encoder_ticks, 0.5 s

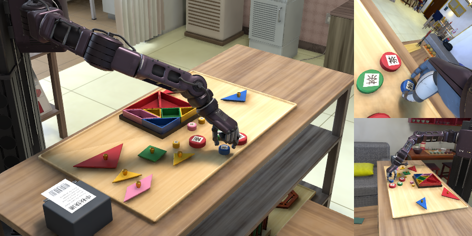R joints 89 50 -121 64 70 -34 55, 619 -391 35, 0 0 -100, 93 -36 0, 23, tips 13 15 105, 13 64 105, 5 37 63, -8 33 56, -18 33 50. Torso joints 616. Base. Camera 459 -1608 838, 1 86 -51, 100 -2 -1
3063,2612,676,2771,2850,1657,2677,23,13,15,105,13,64,105,5,37,63,-8,33,56,-18,33,50,616,0,0,2048

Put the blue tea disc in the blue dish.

3049,2607,678,2761,2843,1668,2685,2,13,23,104,13,55,105,5,37,61,-8,34,54,-18,33,48,616,0,0,2048
